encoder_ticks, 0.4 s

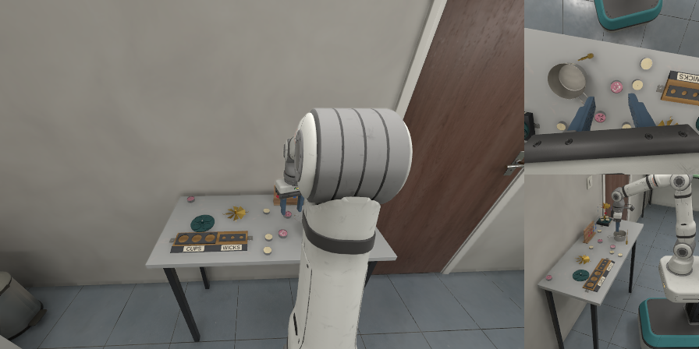R joints 26 8 111 0 61 -19, 450 -192 158, -1 0 -100, 13 99 0, 50. Torso joints 345. Camera 6 114 625, 78 -34 -52, -40 -92 0
2346,2144,3311,2046,2742,1837,50,345

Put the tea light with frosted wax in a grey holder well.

2306,2219,3349,2051,2631,1899,50,345
